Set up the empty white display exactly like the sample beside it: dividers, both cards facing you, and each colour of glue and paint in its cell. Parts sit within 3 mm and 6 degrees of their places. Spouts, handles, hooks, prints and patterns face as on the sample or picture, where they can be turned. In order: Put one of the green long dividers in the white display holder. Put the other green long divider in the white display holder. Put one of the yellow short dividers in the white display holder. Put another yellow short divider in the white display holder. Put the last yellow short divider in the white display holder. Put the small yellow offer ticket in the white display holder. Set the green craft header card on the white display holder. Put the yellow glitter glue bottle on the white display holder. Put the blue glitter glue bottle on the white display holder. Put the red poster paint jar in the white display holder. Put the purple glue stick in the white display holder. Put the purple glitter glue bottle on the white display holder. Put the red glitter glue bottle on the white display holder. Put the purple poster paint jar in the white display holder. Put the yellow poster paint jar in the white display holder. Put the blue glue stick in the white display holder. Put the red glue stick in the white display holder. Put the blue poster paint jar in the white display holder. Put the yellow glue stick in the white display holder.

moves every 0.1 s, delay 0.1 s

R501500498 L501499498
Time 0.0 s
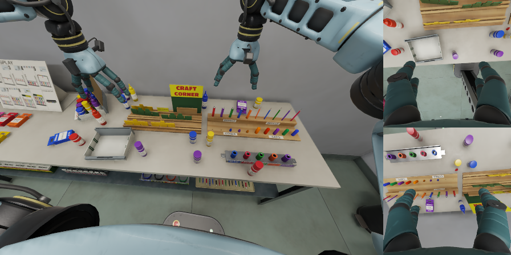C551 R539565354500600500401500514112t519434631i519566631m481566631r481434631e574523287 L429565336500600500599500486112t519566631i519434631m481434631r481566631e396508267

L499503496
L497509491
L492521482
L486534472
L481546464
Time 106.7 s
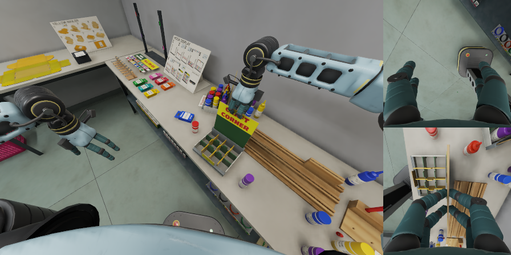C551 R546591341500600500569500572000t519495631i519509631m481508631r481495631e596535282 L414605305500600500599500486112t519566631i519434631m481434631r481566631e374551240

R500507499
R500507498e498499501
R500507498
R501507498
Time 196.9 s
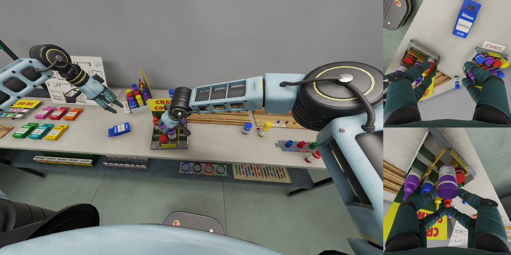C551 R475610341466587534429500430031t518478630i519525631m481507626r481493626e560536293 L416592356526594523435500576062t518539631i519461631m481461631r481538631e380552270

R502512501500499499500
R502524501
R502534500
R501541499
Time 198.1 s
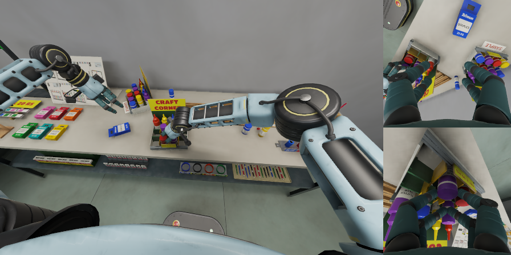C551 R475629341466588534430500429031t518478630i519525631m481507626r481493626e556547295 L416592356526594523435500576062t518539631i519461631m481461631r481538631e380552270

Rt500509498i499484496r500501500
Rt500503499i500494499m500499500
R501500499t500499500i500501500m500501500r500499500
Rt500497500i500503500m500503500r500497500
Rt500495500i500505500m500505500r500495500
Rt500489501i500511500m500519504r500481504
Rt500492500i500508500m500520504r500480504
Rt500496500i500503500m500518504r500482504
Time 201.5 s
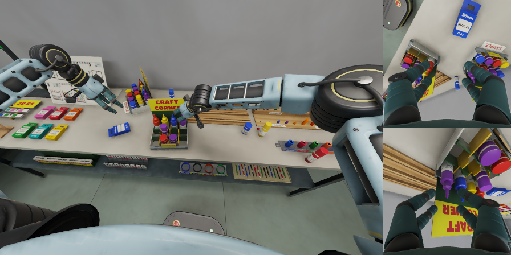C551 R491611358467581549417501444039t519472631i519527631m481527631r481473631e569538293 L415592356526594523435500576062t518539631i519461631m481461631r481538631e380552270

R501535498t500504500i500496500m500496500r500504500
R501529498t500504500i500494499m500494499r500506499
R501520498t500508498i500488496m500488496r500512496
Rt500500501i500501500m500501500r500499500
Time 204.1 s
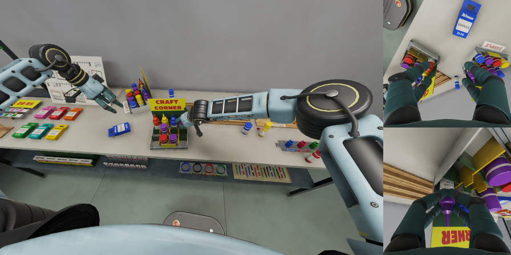C551 R491625358467581549417500444000t519495632i519508632m481519631r481481631e567544294 L415592356526594523435500576062t518539631i519461631m481461631r481538631e380552270

R501493499i500495498
R500493499
hold
hold
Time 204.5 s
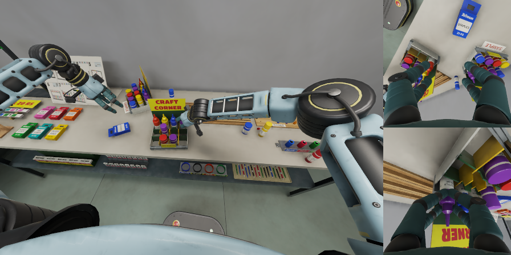C551 R491623358467581549417500444000t519496631i519508631m481518631r481483631e567544294 L415592356526594522435500576062t518539631i519461631m481461631r481538631e380552270

hold
R501498498t500503499i500496498
hold
hold
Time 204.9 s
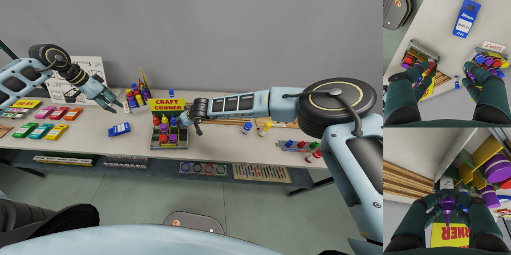C551 R491623358467581549417500444000t519496631i519508631m481518631r481483631e567543294 L415592356526594523435500576062t518539631i519461631m481461631r481538631e380552270

R501499499
Rt500502498
R501500499500501500500i500496498
R501501498500505501500
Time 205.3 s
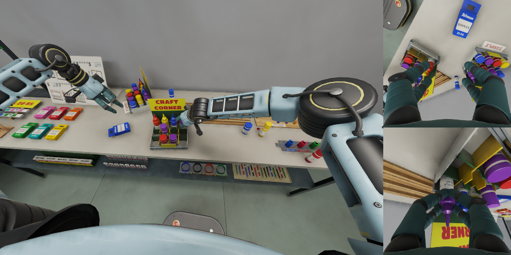C551 R491623358467581549417500444000t519496631i519509631m481518631r481483631e567543294 L415592356526594523435500576062t518539631i519461631m481461631r481538631e380552270

R500503498500508502500
R500504498500508502500e497510502
R500505498e499513502
R501504498e501510501
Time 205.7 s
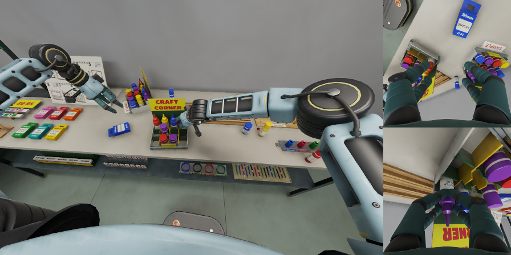C551 R491624358469580551414499449000t519495630i519508631m481518631r481483631e566544294 L415592356526594523435500576062t518539631i519461631m481461631r481538631e380552270

Re500507501
hold
R501500499t500502499
hold
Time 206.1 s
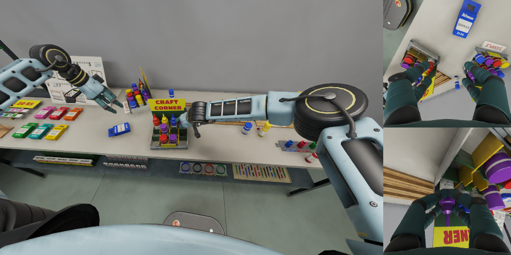C551 R491625358470580551413498451000t519495630i519508630m481518631r481483631e567547294 L415592356526594523435500576062t518539631i519461631m481461631r481538631e380552270

Ri500497499
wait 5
R501499499t500499500i500500499m500498499r500502499
Rt500485502i500513501m500508500r500492501
R501498499t500472502i500527501m500518501r500482501
Rt500470500i500530500m500520500r500479500
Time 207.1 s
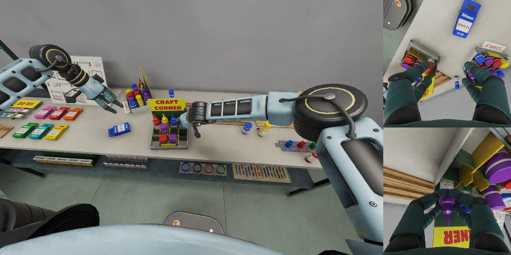C551 R491625358470580551413498451011t519487632i519514631m481521631r481480631e567547294 L415592356526594523435500576062t518539631i519461631m481461631r481538631e380552270

Rt500478499m500515500r500484500
R501499498i500511499
Rt500496499i500504500
Ri500501500
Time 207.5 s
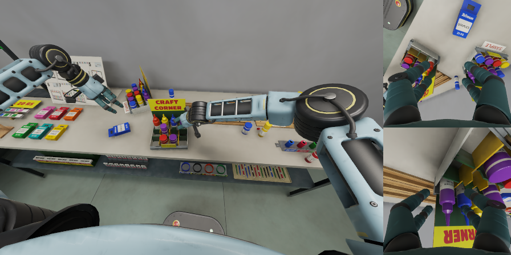C551 R491625358470580551413498451063t519460631i519539631m481538631r481462631e567547294 L416592356526594523435500576062t518539631i519461631m481461631r481538631e380552270

R501498499t500501500
R501491499i500499500
R502481499
R509466498500502500500
R519457498499505499500
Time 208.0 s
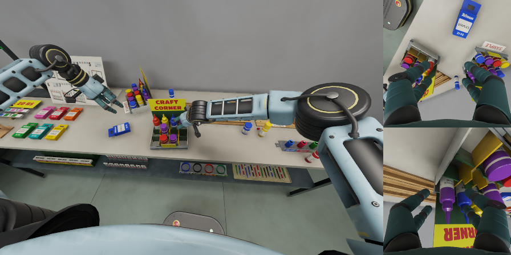C551 R491623358470580551413498451062t519461631i519540631m481539631r481461631e568546294 L415592356526594522435500576062t518539631i519461631m481461631r481538631e380552270

R537464497497510499500
R556480496495515499500e532481490
R570497496493519499500e538489488
R576507496493520499500e539492486
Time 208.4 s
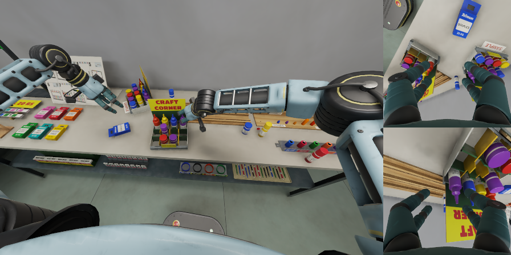C551 R500612358474581552409498458062t519461631i519539631m481539631r481461631e575539292 L416592356526594523435500576062t518539631i519461631m481461631r481538631e380552270

R576511496494521498500
R571512496495519498500e536504486
R558510496496516498500e531510488
R543508496497511499500e525511490
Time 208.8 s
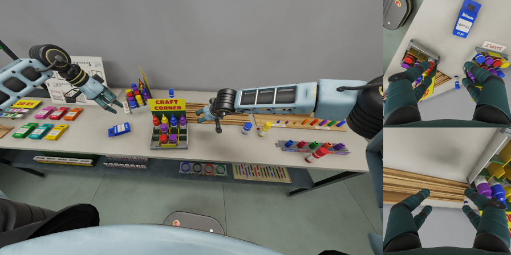C551 R522615357486585551403497478062t519461631i519539631m481539631r481461631e586537288 L415592356526594522435500576062t518539631i519461631m481461631r481538631e380552270

R527505497498507499500
R516503498
hold
hold
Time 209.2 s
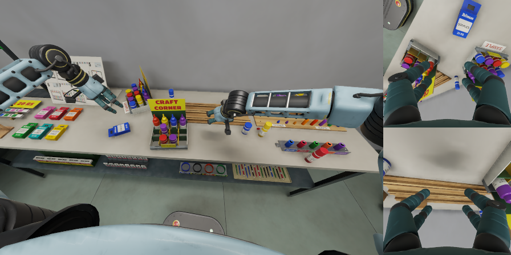C551 R532617356491586550401497487062t519461631i519539631m481539631r481461631e593539285 L415592356526594523435500576062t518539631i519461631m481461631r481538631e380552270

hold
hold
hold
hold
B505497500
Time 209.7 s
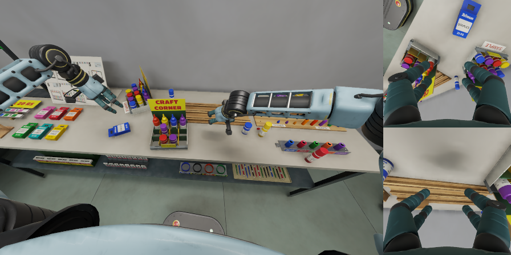C551 R533617356492587550401498488062t519461631i519539631m481539631r481461631e593540285 L415592356526594523435500576062t518539631i519461631m481461631r481538631e380552270

B512492500
B522486500
B531481500
B540476500
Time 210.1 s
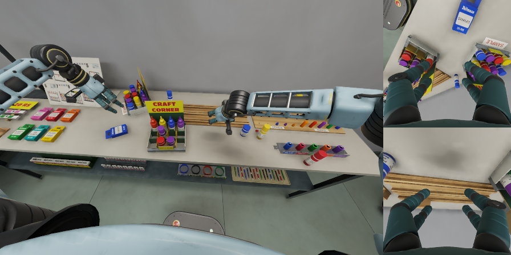C551 R534617357492586550401498488062t519461631i519539631m481539631r481461631e593540285 L416592357526594523435500576062t518539631i519461631m481461631r481538631e380552270

B546472500
B551468500
B555466500
R501499498 B558464500
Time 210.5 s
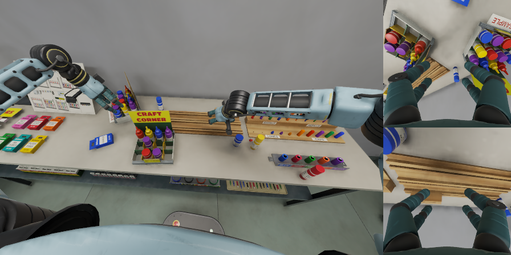C551 R534617357492587550401498488062t519461631i519539631m481539631r481461631e591540283 L416593356526594522435500576062t518539631i519461631m481461631r481538631e378552268

B558464499
B557464499
B555466500
B552468500
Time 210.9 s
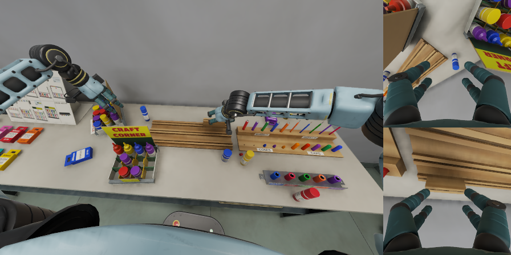C551 R533617356492587549401498488062t519461631i519539631m481539631r481461631e591540282 L415592356526594522435500576062t518539631i519461631m481461631r481538631e378552267

B547471500
B540475500
B532480500
B523486500
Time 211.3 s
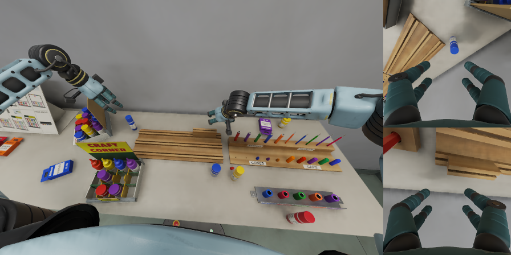C552 R533617356492587549401498488062t519461631i519539631m481539631r481461631e591539282 L415592355526594522435500576062t518539631i519461631m481461631r481538631e378551268

B514492500
hold
hold
hold
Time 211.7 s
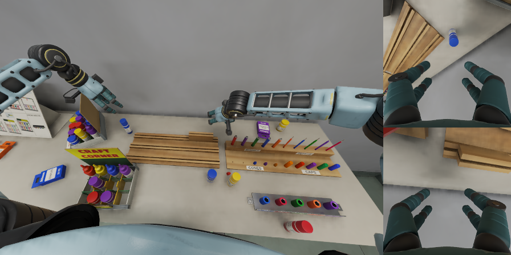C552 R533617356492587550401498488062t519461631i519539631m481539631r481461631e593539284 L415592355526594522435500576062t518539631i519461631m481461631r481538631e379551269

hold
hold
hold
hold
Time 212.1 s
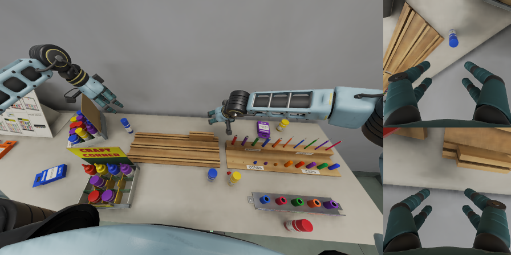C551 R533617356492587550401498488062t519461631i519539631m481539631r481461631e593540285 L415592356526594522435500576062t518539631i519461631m481461631r481538631e380552270

hold
R508499499 L496505499
R518500501500501500500 L492513500
R536501504500503500500 L486528501
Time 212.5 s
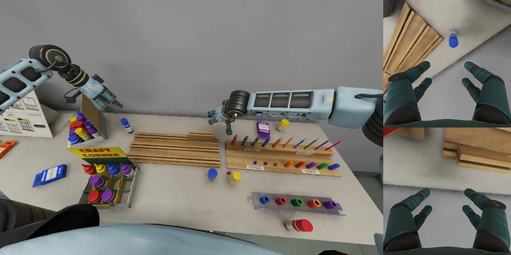C551 R534617356492586550401498488062t519461631i519539631m481539631r481461631e594540285 L415593356526594523435500576062t518539631i519461631m481461631r481538631e380552270

R552502505499505500500 L482542501
R565502507499507500500e528501480 L482553500500501500500
R572502507499508499500 L485556499
R575501508499508499500 L490548499
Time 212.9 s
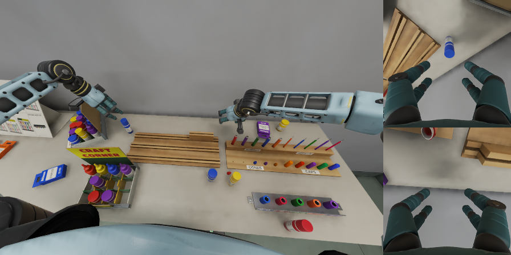C551 R549618358494587549400498493062t519461631i519539631m481539631r481461631e600540281 L410605357527594522435501576062t518539631i519461631m481461631r481538631e380553269

R576502508499508499500 L495536499
R577502508500508499500 L498523498
R577502508500508499500e518506483 L500513498
R576502507500509499500
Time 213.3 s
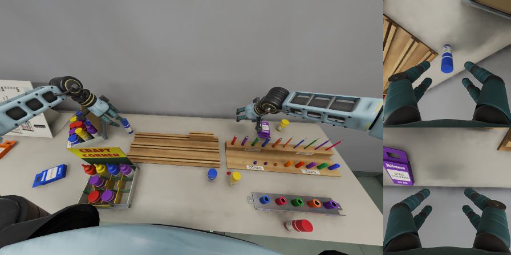C551 R571618361499587549400498501062t519461631i519539631m481539631r481461631e608542274 L408617357527594522435500576062t518539631i519461631m481461631r481538631e380555269

R576502508500509499500 L500502499
R576502508500509499500
R577502508500509499500
R577502508500509499500
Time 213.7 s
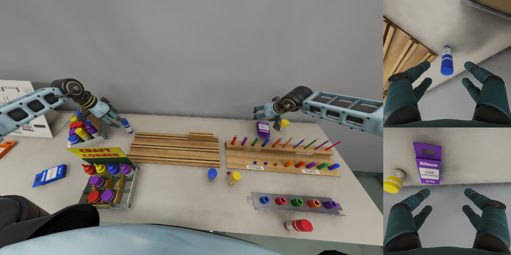C551 R594619364504588548401499510062t519461631i519539631m481539631r481461631e613544269 L408618357526594522435500576062t518539631i519461631m481461631r481538631e380556269

R576502507500509499500 L501499499
R574504507500508499500
R569506506501508499500
R555509505501506499500
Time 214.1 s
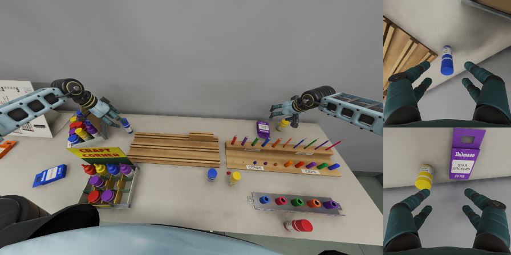C551 R617620367508588547402499519062t519461631i519539631m481539631r481461631e614548267 L408618357526594522435500576062t518539631i519461631m481461631r481538631e379556269

R539511504
R523511502
R511509501
hold
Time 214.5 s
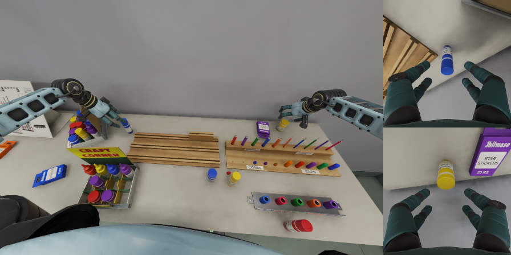C551 R629624368511587547403500523062t519461631i519539631m481539631r481461631e613552269 L408618357526594522435500576062t518539631i519461631m481461631r481538631e379555269

hold
hold
hold
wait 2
R499499498
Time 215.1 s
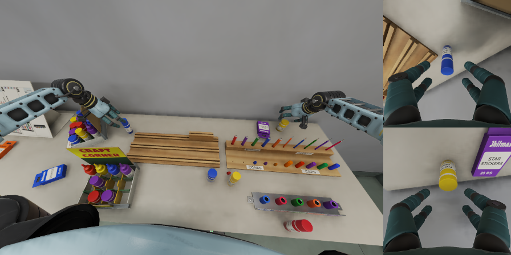C551 R630625369511587547403500523062t519461631i519539631m481539631r481461631e613553270 L408618357526594522435500576062t518539631i519461631m481461631r481538631e379556269

hold
R499499498
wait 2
R499506499t500505500i500495500m500495500r500505500 L500504499t500494500i500506500m500506500r500494500
R498512500 L500509499500499500500t500499500i500502500m500503500r500498500
R498515500t500505500i500495500m500495500r500505500 L500516498t500494499i500509499m500510499r500491499
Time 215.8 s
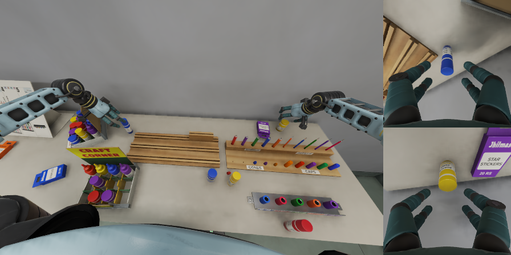C551 R630625368511587547403500523058t519463631i519537631m481537631r481463631e613553270 L408618357526594522435500576057t518537631i519464631m481463631r481536631e379556269

R498514499500501500500t500505500i500495500m500495500r500505500 L500521498500498501500t500495500i500505500m500505500r500495500
R499509499t500502500i500497500 L500519498i500505500m500505500r500495500
Rt500507499i500490499m500490499r500510499 L500514499t500495500i500504500m500504500r500496500
R500501499500500500500t500503499i500496499m500496499r500504499 Lt500498500r500496500
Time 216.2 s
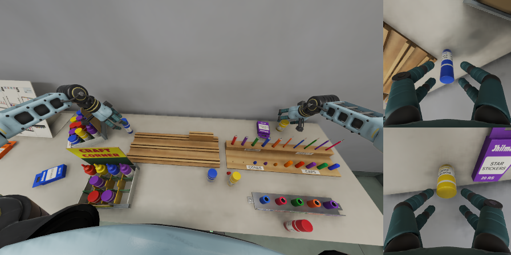C551 R629629369511587547403500524048t519468631i519532631m481532631r481468631e612555271 L408624356525594522434500575046t518531631i519469631m481470631r481531631e380557270

Rt499500500i500499500m500501500r500499500 Lt500492499i500511498m500511498r500488498
Rt500498500i500503500m500503500r500497500 L500501499t500498500i500503500m500503500r500496500
Lt500492498i500510498m500510498r500490497
Lt500502500i500496501m500496501r500505500
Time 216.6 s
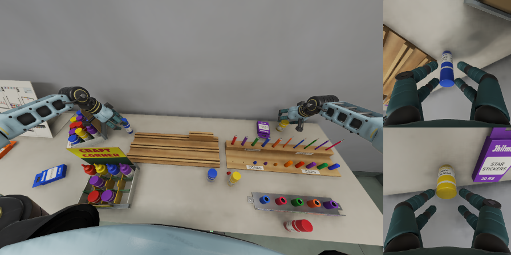C551 R629630369511587547403500523044t518470631i519530631m481530631r481470631e611556271 L407626356525594523434500575034t518526631i519476630m481476630r481523630e380557270

Lt500502501i500496501r500505501
R500500498t500505500i500495500m500494500r500506500 Lt500497501i500502501m500497501r500503501
Rt500501500i500498500m500498500r500502500 L500500499501501499500t500496501i500504501m500499501r500502501
R500501498t500505499i500492499m500492499r500508499 Lt500495500m500499500
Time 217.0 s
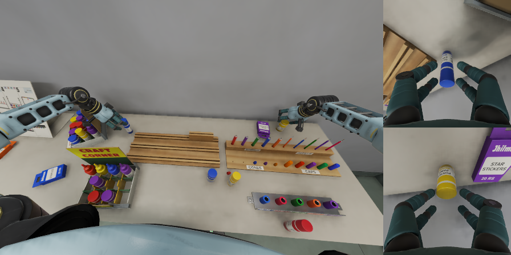C551 R629630369511587547403500523041t519472631i519529631m481528631r481472631e611556271 L407626356525594523434500575032t518524631i519476631m481474631r481526631e380557270

Rt500504500i500496500m500496500r500505500 Lt500495500i500504500
Ri500496500m500496500 Lt500495500i500505500
R500500499t500498501i500497501m500497501r500504501 Lt500495500i500505500
Ri500501500m500496500r500504500 Lt500495500i500505500
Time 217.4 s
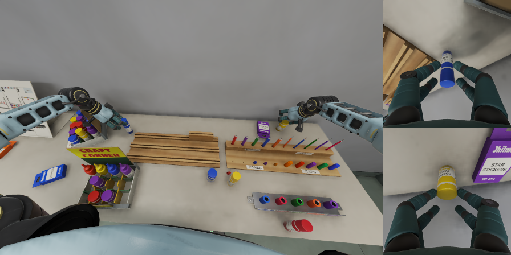C551 R629630369511587547403500523034t519475631i519525631m481523631r481477631e612556271 L407626356526594523435500576020t518518631i519482631m481473631r481527631e380557270

Rt500502500i500497500m500498500 Lt500495500i500505500
Rt500509498i500490497m500491497r500509497 Lt500495500i500505500
R500498498t500514496i500481494m500484494r500516494 Lt500495500i500505500
R500497498t500514496i500480494m500483494r500516494 Lt500495500i500505500
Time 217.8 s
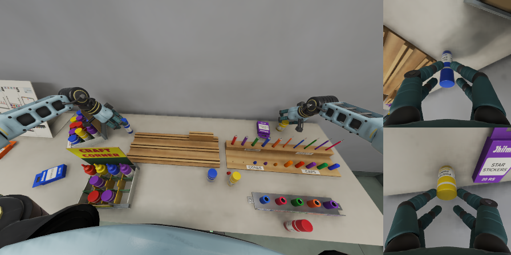C551 R629630369511587547403500523032t519476631i519524631m481517630r481483630e611556271 L407626356526594523435500576009t518512631i519487631m481473631r481527631e380557270

R500493498t500514496i500479493r500512495 Lt500495500i500505500
R500489499r500506498 Lt500495500i500505500
R500486499 Lt500496500i500505500
R499485499 Lt500497498i500505498m500505499r500494499
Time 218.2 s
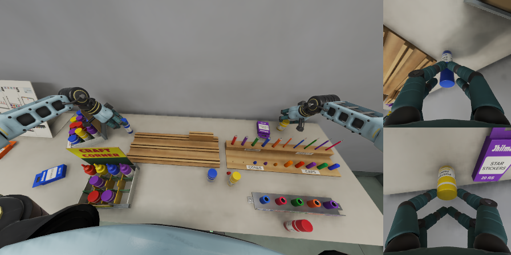C551 R629628368511587547403500524030t519477630i519523631m481507626r481494626e612555271 L407626356526594523435500576000t518506631i519492631m481473631r481527631e380557270

R499488498 Lt500498499i500504499m500504500r500495500
Lr500495500
L501498499t500498500i500503500m500503501r500496500
R500498499 L501497499m500504501r500495500
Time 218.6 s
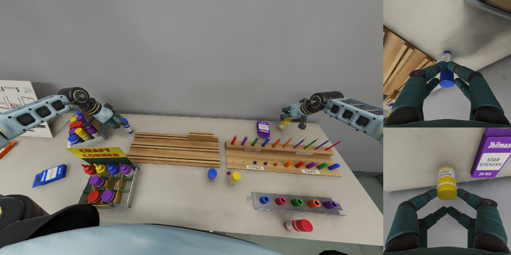C551 R629625368511587547403500523030t519477630i519523631m481507626r481494626e613553270 L407626356526594523435500576000t518506631i519493632m481476631r481522631e380557270

L501493499t500498499i500503499m500501500r500499500
L500489499t500496498i500507497m500504499r500495499
L500486498r500495498
L500485498t500495498i500508496m500505498r500494498
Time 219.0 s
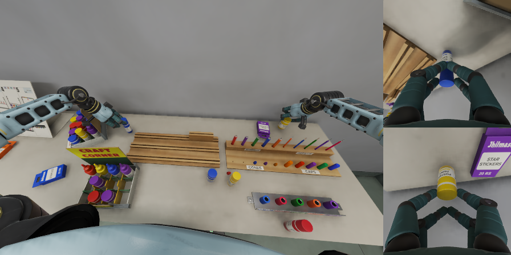C551 R629625369511587547403500523030t519477630i519523631m481507626r481494626e613553270 L408624356526594523435500576000t518506631i519493632m481477631r481521631e380557270

L500488498i500507497
Li500507497
Lm500505499
Lt500496498
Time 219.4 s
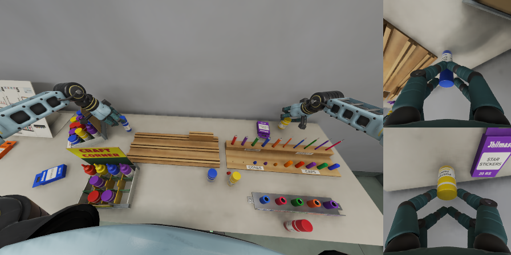C551 R629625369511587547403500523030t519477630i519523631m481507626r481494626e613553270 L408621356526594523435500576000t518506631i519494632m481477631r481521631e379556269

Li500506497
hold
R500498498500499500500 L501498499
R498492498499498499500e499494502 L502493499t500497499
R494483497498496499500e499489501 L504485497
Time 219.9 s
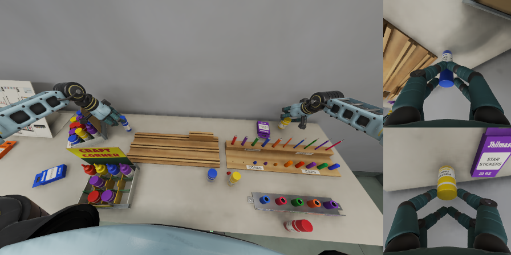C551 R629625369511587547403500523030t519477630i519523631m481507626r481494626e613553270 L407621356526594523435500576000t518506631i519494631m481477631r481521631e379556269

R484469496496491498500 L511473492i500505498
R473457493494486498500 L519462487t500497498i500505497
R462447491493481498500 L528453481
R456444489492478497500 L533450478
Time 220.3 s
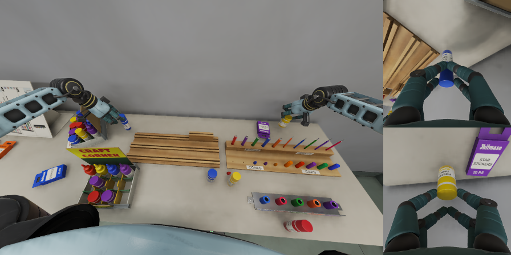C551 R626618368509589545401502516030t519477630i519523631m481507626r481494626e613549269 L410615355526594523434499576000t518506631i519494631m481477631r481521631e379555267

R454445489492478498500 L533452477i500505498
R456449490492479498500 L531458479t500498499
R464460492494483499500 L524469483
R473470494496488499500 L517478488
